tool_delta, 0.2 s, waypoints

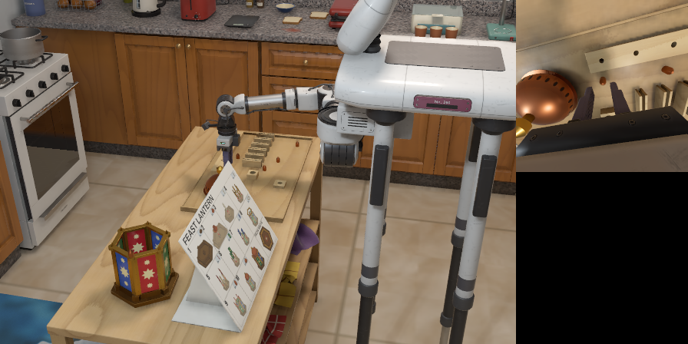R -127 1125 2067, 0 100 -1, 22 1 97, 30. Base. Camera 1181, -1 49 87, 100 2 0

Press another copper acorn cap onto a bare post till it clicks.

R500501506500500500500 B500500500
